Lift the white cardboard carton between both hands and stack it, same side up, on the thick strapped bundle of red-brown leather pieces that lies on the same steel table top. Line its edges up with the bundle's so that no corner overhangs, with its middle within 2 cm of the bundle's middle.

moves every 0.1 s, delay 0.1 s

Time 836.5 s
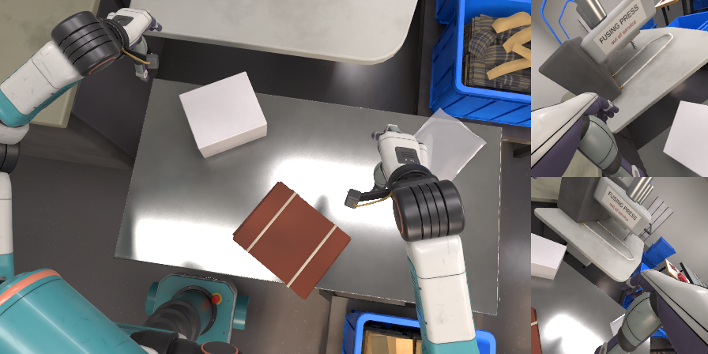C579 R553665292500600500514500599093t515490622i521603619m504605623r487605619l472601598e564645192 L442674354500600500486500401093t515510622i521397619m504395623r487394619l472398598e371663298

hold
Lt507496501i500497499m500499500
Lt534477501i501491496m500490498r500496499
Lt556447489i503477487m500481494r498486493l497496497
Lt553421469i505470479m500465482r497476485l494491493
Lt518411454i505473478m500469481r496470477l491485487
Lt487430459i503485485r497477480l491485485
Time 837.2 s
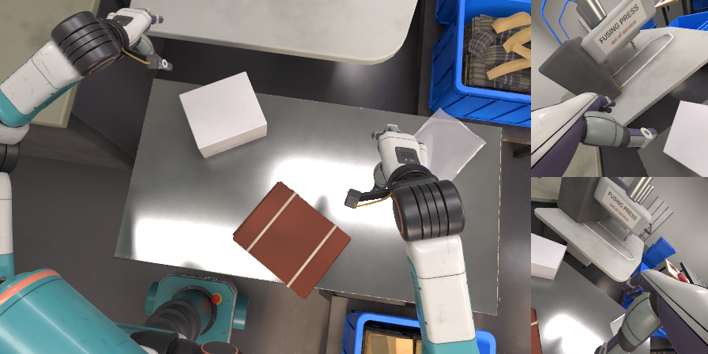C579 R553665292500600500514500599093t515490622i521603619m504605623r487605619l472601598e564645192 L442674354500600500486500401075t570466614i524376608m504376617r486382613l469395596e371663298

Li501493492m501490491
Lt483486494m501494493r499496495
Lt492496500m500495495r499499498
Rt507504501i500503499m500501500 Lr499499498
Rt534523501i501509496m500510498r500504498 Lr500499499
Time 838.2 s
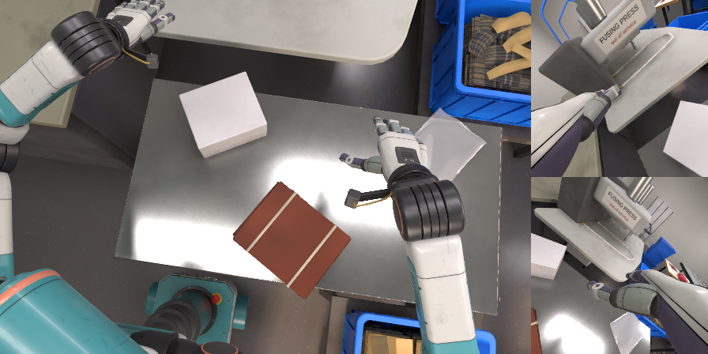C579 R553665292500600500514500599055t580564597i526633600m504636610r485627607l466610592e564645192 L442674354500600500486500401026t557396574i527360592m504350597r483358593l460380581e371663298

Rt488512493m500507492r499506493
Rt492504500
hold
Re501499500 Lr500500501e499499499
R500501500e501497499 L500501500r500499500e499497498
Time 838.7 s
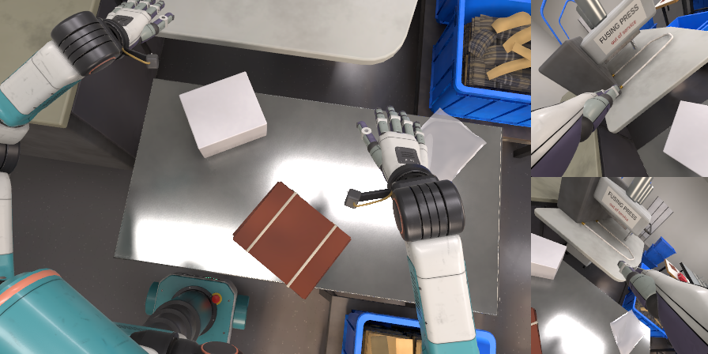C579 R553665292500600500514500599027t558603574i527640592m504649597r483641593l460620581e564645192 L442674354500600500486500401026t556396574i527360592m504350597r483359593l460380581e371663298

Re501495498 Le498495498
Re501495498 Le497495497
Re502494498 Le497493496
Re502493498 Lr500500499e497491496
Re502493498 Le497492496
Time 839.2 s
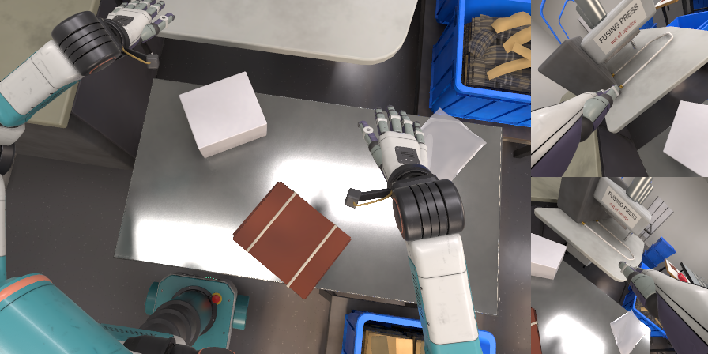C579 R553665293500600500514500599026t556604574i527640592m504650597r483641592l460620581e565643191 L442674354500600500486500401026t556396574i527360592m504350597r483358593l460380581e370660297

Re502493498 Lr499500500e498493496
Re502492498 Le497491495
Re502492497 Lr500500501e497489495
Re501492498 L499499499e497490496
Re501493498 Le498492496
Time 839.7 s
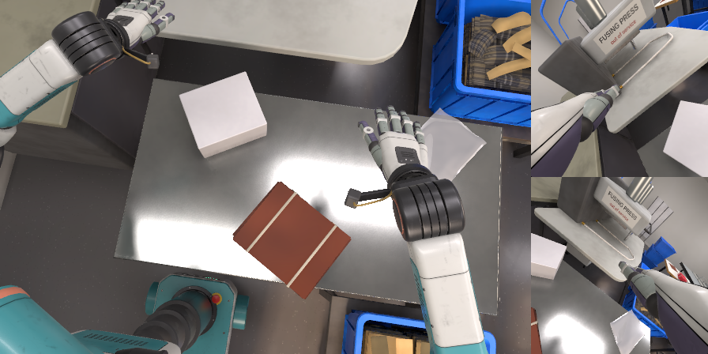C579 R553665292500600500514500599026t556604574i527640592m504650597r483641592l460620581e566638190 L442674354500600500486500401026t556396574i527360592m504350597r482358592l460380581e369655294

R500499500e501495499 Le499493497
Re500496499 Le499493498
R499499499e500497499 L500499499e499495498
Re500497499 L500498500
hold
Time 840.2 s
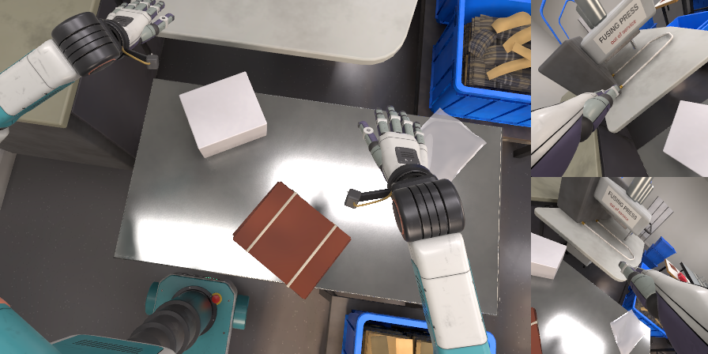C579 R553665292500600500514500599026t556604574i527640592m504650597r483641592l460620581e566635189 L442674354500600500486500401026t556396574i527360592m504350597r482358593l460380581e368651293

hold
hold
hold
hold
R496504497503500502500 L502502497500498497500
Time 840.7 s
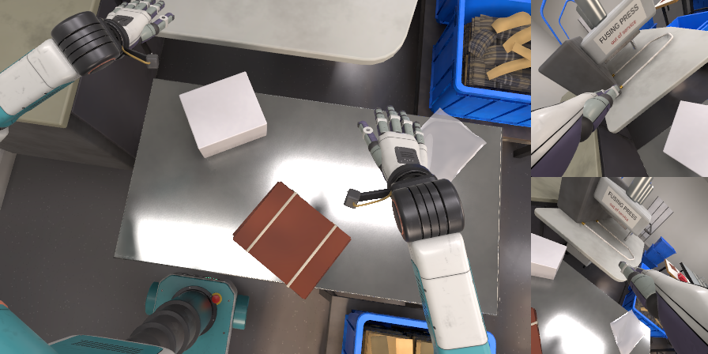C579 R553665292500600500514500599026t556604574i527640592m504650597r483641592l460620581e566635189 L442674354500600500486500401026t556396574i527360592m504350597r482358593l460380581e368651293

R491509494506499504500 L505505493500495494500
R486515492509499507500 L508509490501493492500
R483520489510499509500 L509510488501491490500
R480522487511498511500 L510511486501489488500
R479523488511497512500 L511512485501489487500
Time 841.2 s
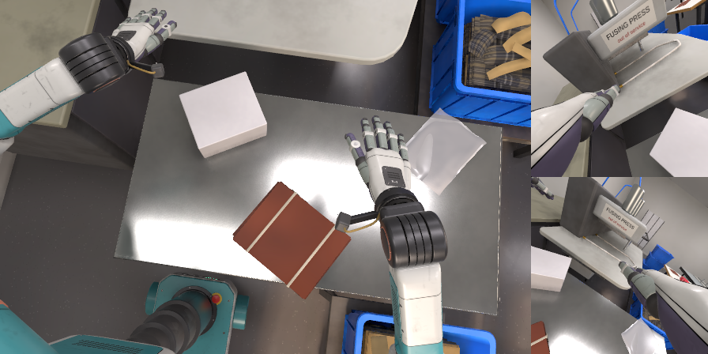C579 R546673289488598515513487598026t556604574i527640592m504650597r483641592l460620581e562670190 L446678349514599502499502400026t556396574i527360592m504350597r482358593l460380581e367656291

R479524491511497512500 L511512485501489486500
R477523493510496513500 L511511487501488486500
R476523495508494514500 L510511487501488487500
R477523498506493515500 L511511487501489487500
R478522501504493515500 L510510488501489486500
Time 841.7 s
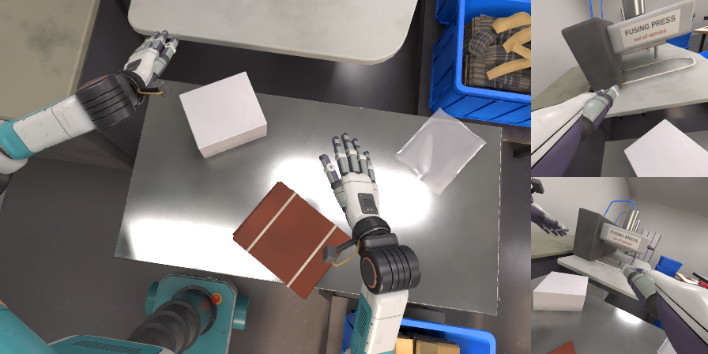C579 R533686285462587530511472595026t556604574i527640592m504650597r483641592l460620581e545698183 L453684342538592510522502402026t556396574i527360592m504350597r482358593l460380581e366668288

R478520503503492516500 L509510488501489486500e501518493
R479519506500492516500 L509510488501489487500e502517493
R480517509498492515500 L509509488501488487500
R482515511496493515500 L508508489501488487500
R484513513494493515500 L507508489501489487500
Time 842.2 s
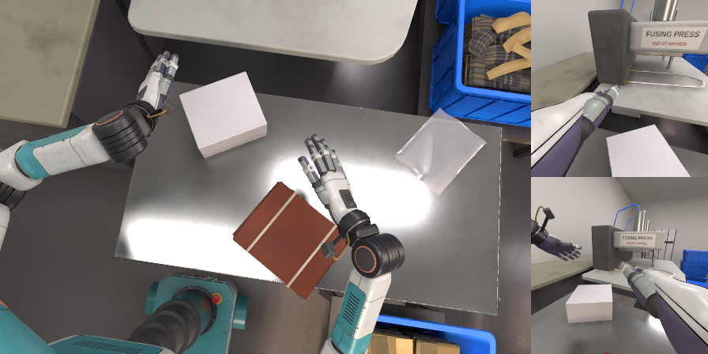C579 R520696288434571523505473596026t556604574i527640592m504650597r483641592l460620581e535708184 L459689336557579523542495410026t556396574i527360592m504350597r482358593l460380581e367679284

R485511516493493514500 L507508489501489486500
R486510518492494514500 L507508489501489486500
R488508520491495514500 L505508490501488487500
R489506521490496513500 L504507490501488487500e506517489
R490506523490496513500 L504507490501489487500
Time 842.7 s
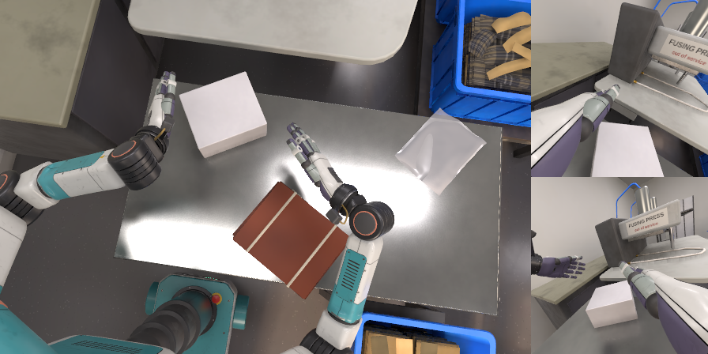C579 R511701298415552505499489599026t556604574i527640592m504650597r483641592l460620581e534709196 L463693331569562538559484421026t556396574i527360592m504350597r482358593l460380581e371691278

R491505524489497513500 L504507490501489487500
R491504525488497512500 L503507489501489486500
R492503526488498512500 L502507489501488486500
R493503527488498512500 L501507490501488487500e511522480
R494503528488499511500 L501506490501489487500e514525476
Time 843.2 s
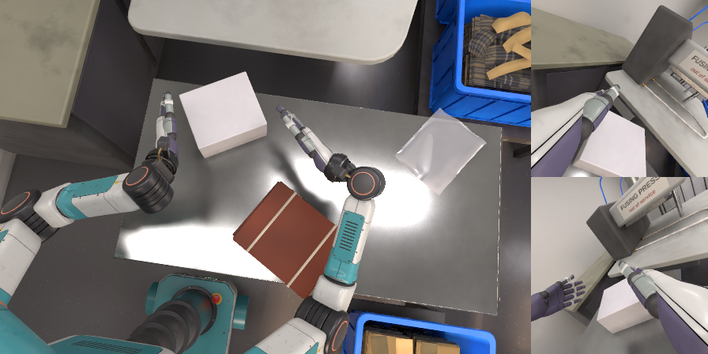C579 R506703311405528490492510599026t556604574i527640592m504650597r483641592l460620581e532708214 L465697326572542555569468435026t556396574i527360592m504350597r482358593l460380581e375701270

R495502527488500510500 L500506490501489487500
R495502525489500509500 L500506490501490489500
R496501520491500507500 L499505493501492491500
R497500515493500505500 L499504495501494493500
R499500508
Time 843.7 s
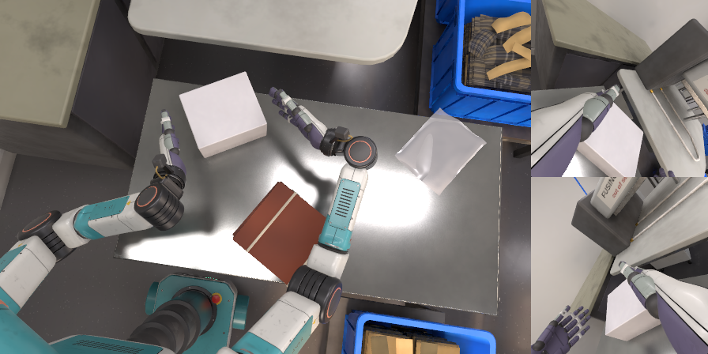C579 R503704324402508484487529595026t556604574i527640592m504650597r483641592l460620581e528704230 L464699322568526568571454447026t556396574i527360592m504350597r482358593l460380581e380711259

hold
hold
hold
R497508503 L501509505
R495518507 L502519510
R491528509 L503528513e496502497
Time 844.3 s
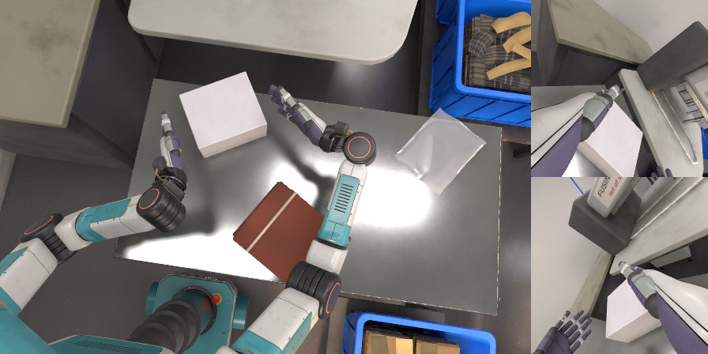C579 R503705326402508484487530595026t556604574i527640592m504650597r483641592l460620581e527703233 L465701322567525570571453448026t556396574i527360592m504350597r482358593l460380581e381713257

R489535508 L503535513e495502496
R489537505 L503537511e497504494
R491533503 L503534508
R492526501 L505526505e506507489
R493518499 L507518503e511508487
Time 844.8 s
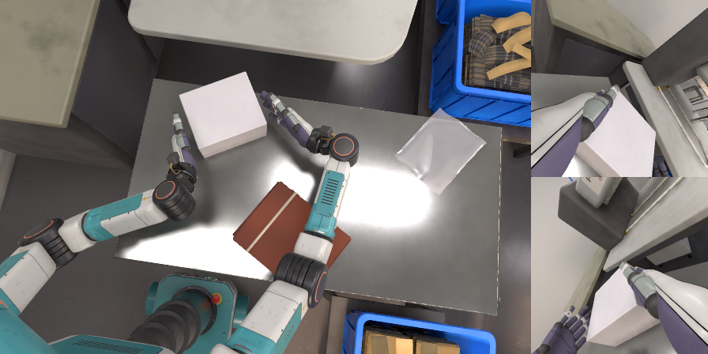C579 R498723330402507484487530594026t556604574i527640592m504650597r483641592l460620581e521704238 L466719329567525570571454448026t556396574i527360592m504350597r482358593l460380581e380714255

R492510496500500500500 L507509503e511505492
R493504494 L508504503
R493500493 L508501503
R492500492i500501499 L508499502m500500499r500502502l500502502
R491500493m499499502r499500500 L510499503r500502502l500502502
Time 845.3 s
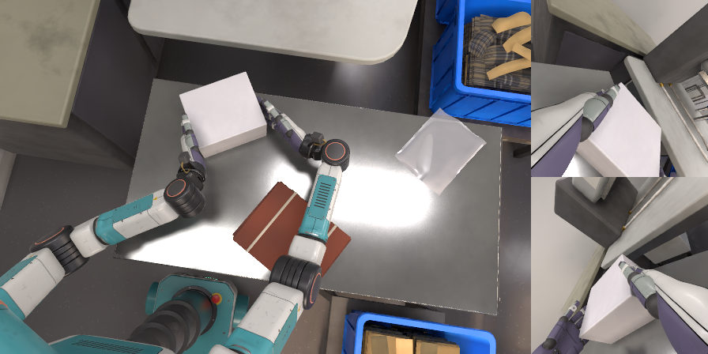C579 R494728328401507485488530595028t556604574i527641591m505652593r483642591l460620581e519707236 L470725331567525570572454448027t556396574i527359591m504349596r483358592l460379581e385717251

R490499493i500499501r499499502 L511498503m500501502r500502502l500501501
R491497494i500498503r499498503 L509495502i500503503m500501502r499502502l500502502
R492493496i500496505m500495507l501498502 L507491501r499503504
R493484497i501495506m500494509r500495507l501498502 L507481501i500504505r500503503
R493474496i502494508m501493510l501499501 L507471500i500503503e502494509
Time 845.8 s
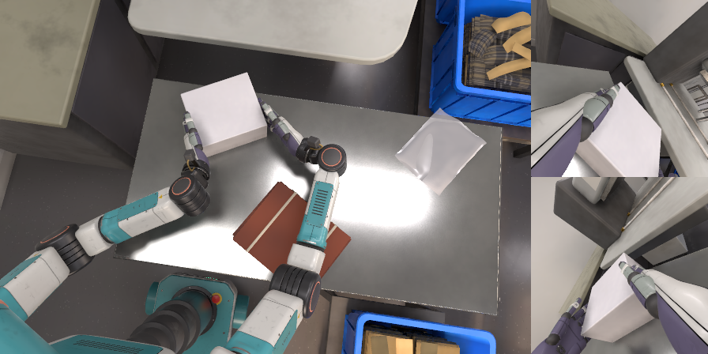C579 R493728327401509488491530595031t556604574i526645586m503656589r481646587l460621581e519710231 L472725332566527570573455449029t556396574i526357589m504348594r482356589l460378578e388716252

R492466496i502492510m502492511r502495507l501500500 L506464500i501504505r501504505e503492512
R492464497i503491510m503491512r502494508 L506462500i501503504m502502503r501503504l501503505e505492512
R492468497i503491511m503490513r503494508 L507466500i501505506m502503503e506493510
R492475496i503491511m504490513 L507473501i501505507r502504505
R491485496i503490511m503490513r503494507 L506483501i501504505l502504506
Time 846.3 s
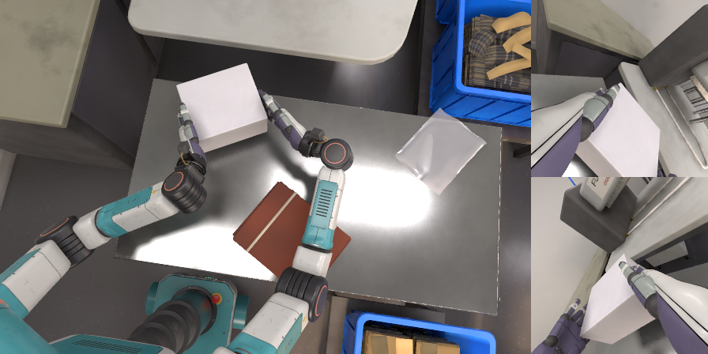C579 R493713327401509489492531595029t556604574i526643588m503654591r481644589l461620581e522709229 L472709332566527570573454450029t556396574i526358589m503348594r481356589l459377577e389713257

Ri503491510m503489512r503494507 Li501505506m502505505r502504506l502505506
Ri503492509m503489512 Li502504505r502504506
Rr503493508 Lm502505506r502505507l502505506
Ri502492509m503487514r503492508 Li502505506r502504505l502506507
R490497494r503492509 L508495499i501506506m501502503r502504505
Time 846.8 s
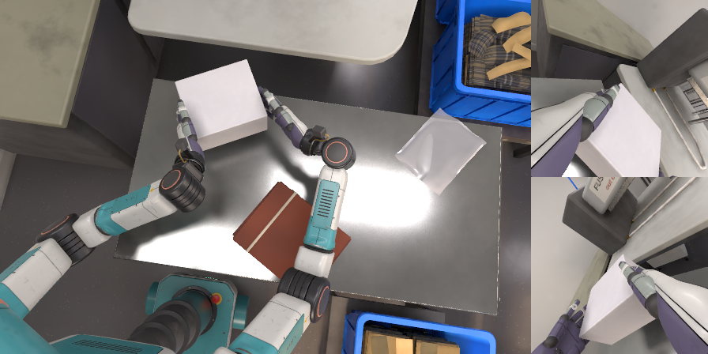C579 R494709327401509490493531595028t556604574i527641590m504652593r482643591l461620581e523708229 L471706332565528571573454450027t556396574i527358591m505350596r482357591l460379579e390712257

R492497486501497503500i502492509 L511495493502505497500i501506506m501503504r502505505l502506507
R494498477501499503500i502491510m502486514r502492509 L514495486502509497500m501504505
R497498465500502502500m502486514 L517494477502512498500i501506506m501505506r501504505l502506507
R499498457500504502500i501492509m502486514r502493508 L520495471502514497500m500504505r501505506e492503496
R500498451501506503500m502486514 L522495466502516497500m500504505l502506507e490503496
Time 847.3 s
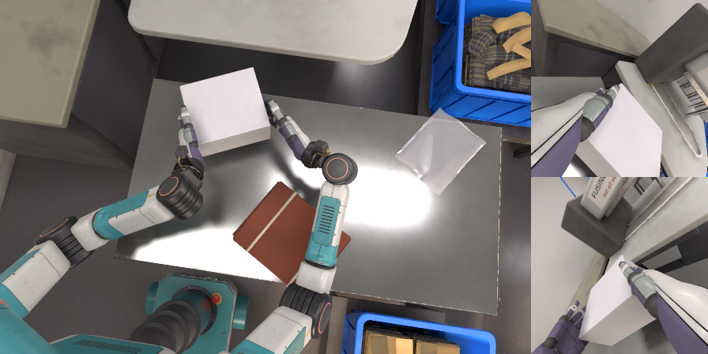C579 R496709320400510498501531595026t556604574i528640593m505650596r483641593l461620581e525712218 L474706326570528565570454445027t556396574i527360591m505350597r483358592l460379580e388714255

R499498450501507503500m502486514 L523495464502517497500i501505506r501506506l502506508e492503495
R499498450501506503500m502485514 L524495463502517497500r501505505l502507508e493503495
R499498450501506503500i501493507m502486514 L525495462501518496500e494503496
R498498452501507503500i500494507r501494506 L525495462501518496500i501506507l502505506e495502497
R497498453501506503500 L524495463501518497500i501506507m500503503r502505506l502506507e496501497
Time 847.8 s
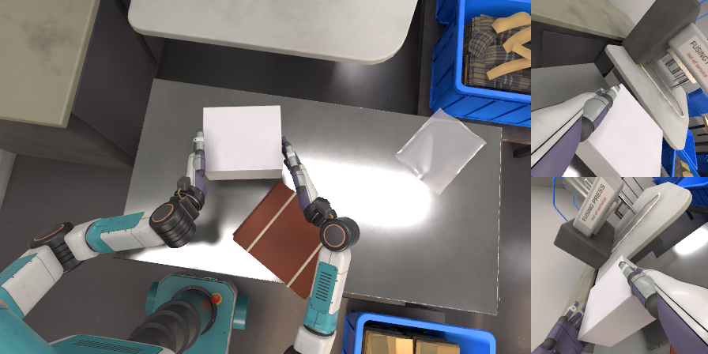C579 R503709295403510524526530592026t556604574i528639593m505650597r483641594l461620581e522716183 L482706307584528546554454429026t556396574i527360592m505350597r482359593l460380581e384716253

R497498454501506503500i500494506r501495505 L525496463501518497500i501505506r502506506e498501498
R498499455501507503500i500491509 L525497462501518496500e499501499
R498499457501506503500 L525496461501518496500r502505505e500501499
R497498458502506503500i501494506r502496504 L525496461500518496500e502500500
R497498460502507503500 L526496461500518496500r502504505l502506507e504499501
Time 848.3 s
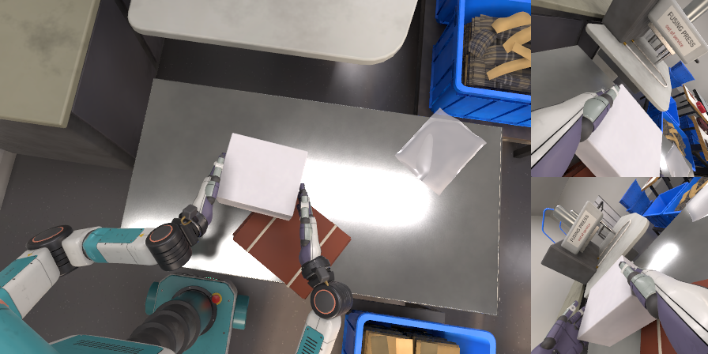C579 R508710271413510549549530582026t556604574i527639594m504650597r482640594l461620581e506713152 L491707288593528522533454418026t556396574i527360593m505351597r482359593l460379581e382716251

R497498461502507503500i501495505e472476461 L526496461500518496500e505499502
R497498462502506502500r502496505e482467459 L526497461500518496500e507499502
R498499464502506502500e476470467 L526497461500518496500r501505506e508498502
R498499467503506502500m502485515r502496505e466480479 L525497462500517496500e509498503
R496499471503505502500r502497504 L523497465499516497500i500505505l502506507e510498503
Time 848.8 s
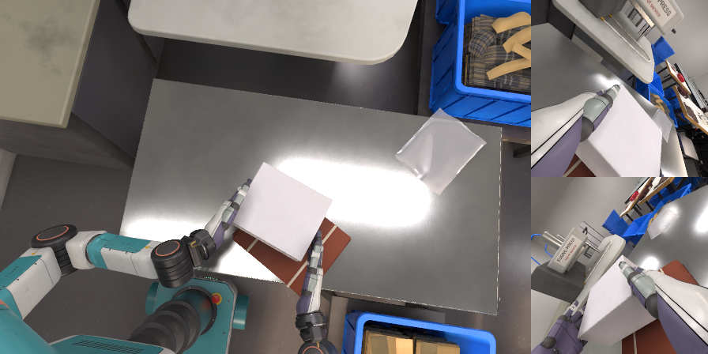C579 R513711249429510570569530566026t556604574i527640592m504650596r482641594l461620581e487698129 L502707269596528496510454412026t556396574i527360592m505351597r483359593l460379580e384716252

R495498479502503502500 L520497470499513497500e509498503
R495497487503500502500i500495506r502497503e488492495 L516496476499510496500
R494497496r502494506e501497498 L511496483
Rr502495506 L508495489499505497500i501505506m500502503
R491497506m503485515r502497503 Li501504505
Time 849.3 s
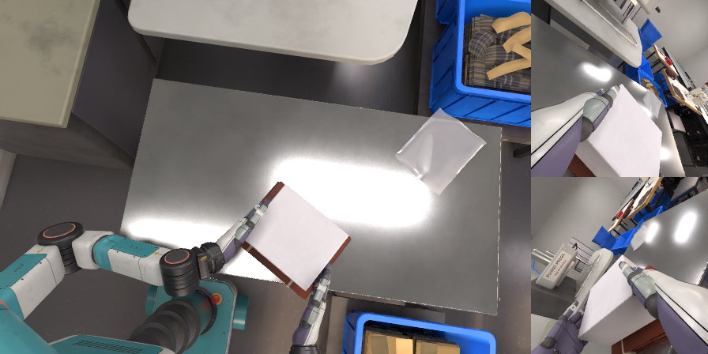C579 R516711236440509580578530555027t556604574i527640592m504651596r482641593l461620581e472690123 L508708258594528482496454411026t556396574i527360592m504351597r482359593l460379581e387715253

Rr502497503 Li501505506l503506506
Ri501495505 Li501505505m500501502
R491497506r502495505 L506496491m500502502l503507507
R492500506r502497503 L507499491m500501501l503508508
R492503506m503484515 L507502491m500502502
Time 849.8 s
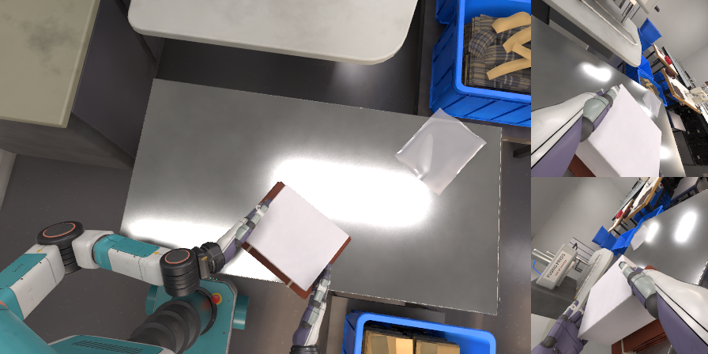C579 R516712236440509580578531555027t556604574i527640592m504651596r482641593l461620581e472690123 L508708258594528481496454411026t556396574i527360592m504350597r482358593l460379580e387715254

R492505506i501494506 L507504491i501505506
R492506506 L507505491m500503503l503509509
R491505506i500493507m503483516r501496504e510506503 L506505491
R493504505i500495506e514503500 L505503492r502505505
R501502502m502483516r501496504e521501498 L501500495
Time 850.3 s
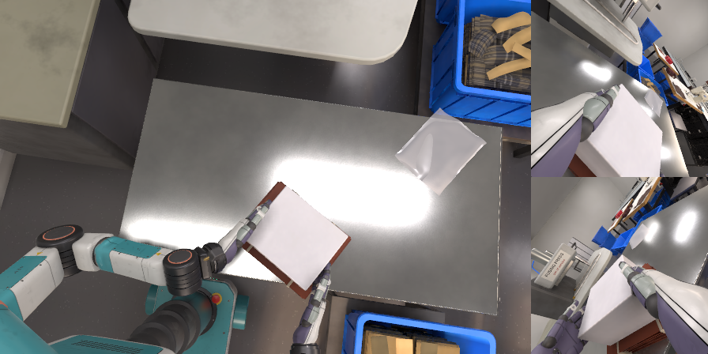C579 R516716236440509580578530555026t556604574i527639592m505650596r483641593l461620581e471691124 L508712258594528481496454411026t556396574i527360593m505351597r482359593l460380581e386716252

R508500500502494502500r501496504e522502499 L498498499i500504505
R507499501m501485513r500499502 L499498500m499501501r501504504l502507507
Ri499501499m500489510r499502499 Li499503503m500499499r501503504
Ri500504496r499503497 Lm500498498r500502503
R497499502i500505495m500492507r499504496 Li499501501m500498498r500501502l501504504
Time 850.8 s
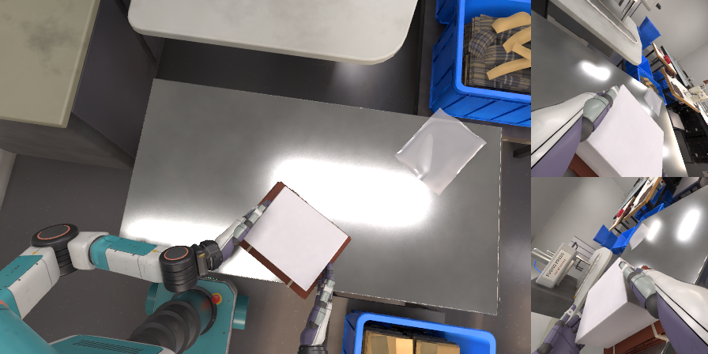C579 R520716235438508578576530557020t556604574i527635598m506643604r484638597l461620581e477691123 L507713259594527480494454411024t556396574i527363596m504353599r484362597l461384585e383716253

Rm500493506 Li499502502r500499499l501503504
R498499502m500494505 L501498497i499500500m500499499r499498498l501502503
R502499499m500495505 L497498500i499501501
R507497495m499496503r500500499 L492496505i499500500l501502502
R511490488m499498501 L486489508i500498497r500499498l501499499e485492510
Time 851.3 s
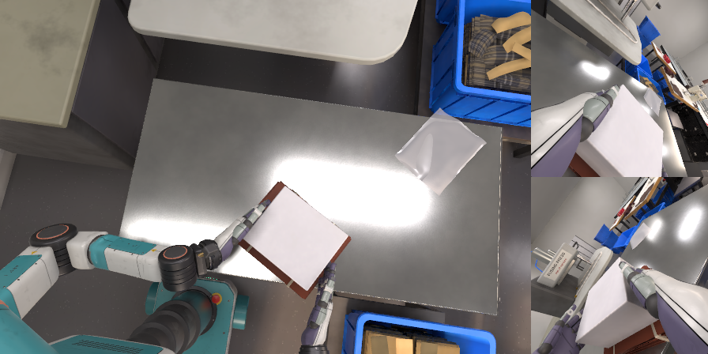C579 R521716234437508578576530558023t556604574i527640592m505643605r483642593l461620581e478691124 L506713259594526479493454412025t556396574i527363596m504350597r483360595l461384586e382716253

R511483482m499503497 L482483510i500497496r500499498l499496496e483489513
R506475478m500507493 L481475507r500499498l499495495e486490513
R501469475m500507494r500499500 L482470503l499496496e491490514
R496466473m500506494 L483466500r500499499e495490514
R493465473m500504496 L485464498l499499498e499489514
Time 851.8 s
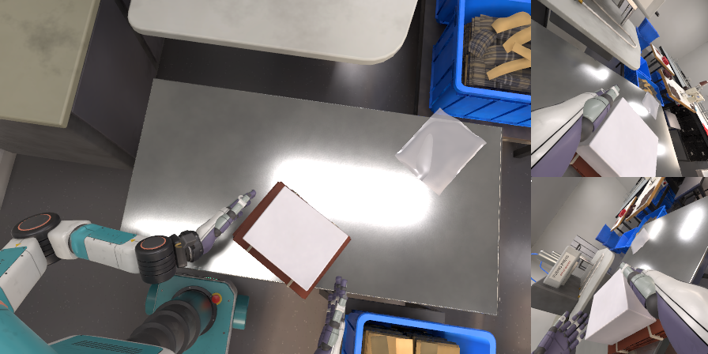C579 R524706224436507577575530559024t556604574i527640592m505646601r483642592l461620581e476683119 L497702263594525478492453412026t556396574i526360592m504350597r483359593l461381583e376711259

R491466475e475480494 L488466497e502490513
R490470478m500501498r500500501e472490500 L490470496l499499499e505491512
R492477484m500501498e477497503 L493477497r500500499
R494485490m500500499r499500500e485500503 L496485498r500501500
R497493495e493501502 L499493498
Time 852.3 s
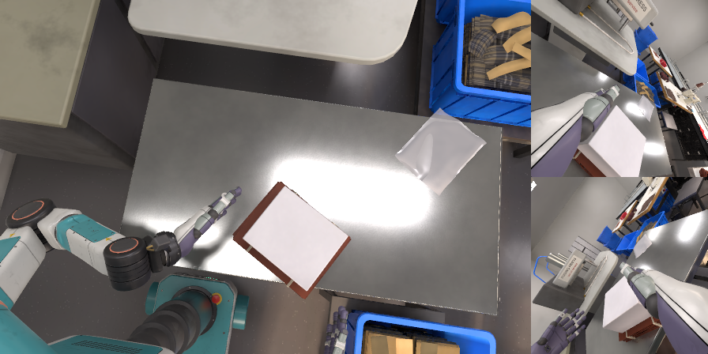C579 R520689212436507577575530559026t556604574i527640592m505650597r483641593l461620581e463674117 L490685261594525478492453412026t556396574i526360592m504350597r483358592l460379581e377706266

Rm500500501 L500498499
hold
hold
Lr500500501
Rm500500499 Lr500499500
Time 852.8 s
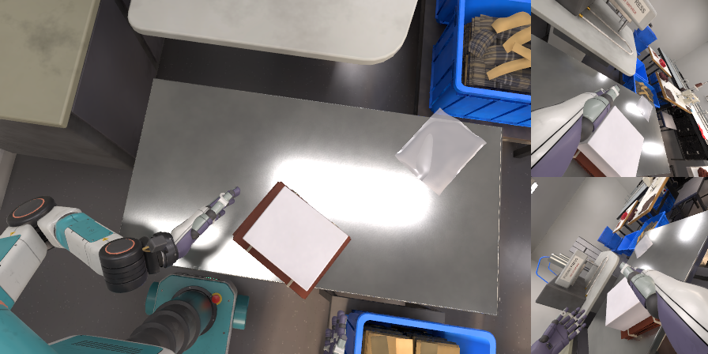C579 R519687211436507577575530559026t556604574i527640592m505650597r482641592l461620581e461674117 L490683261594525478492453412026t556396574i526360592m504350597r483359593l460379580e378705267

hold
hold
hold
hold
Lr500500499
hold
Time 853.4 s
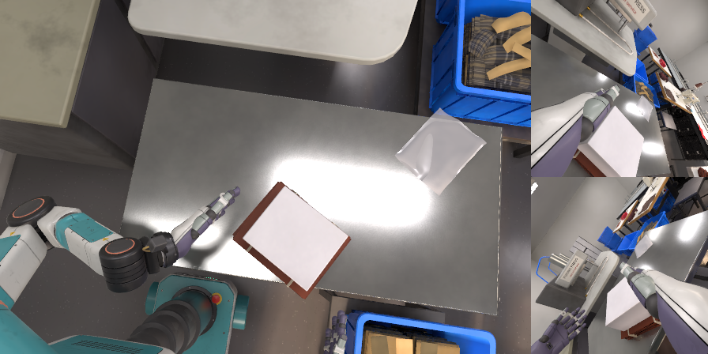C579 R519687211436507577574530559026t556604574i527640592m505650596r482641592l461620581e461674117 L490683261594525478492453412026t556396574i526360592m504350597r483358593l460379580e378705266

Lr500501500
Lr500500501
hold
hold
hold
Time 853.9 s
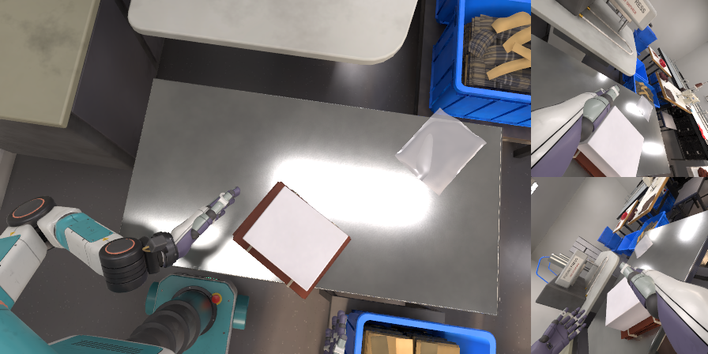C579 R519687211436507577574530559026t556604574i527640592m505650596r482641592l461620581e461674117 L490683261594525478492453412026t556396574i526360592m504350597r483358593l460379580e378705266

Lr500500499
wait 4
Lr500501500
hold
hold
hold
Lr500500501
hold
Lr500499500
hold
hold
hold
Lr500500499
done
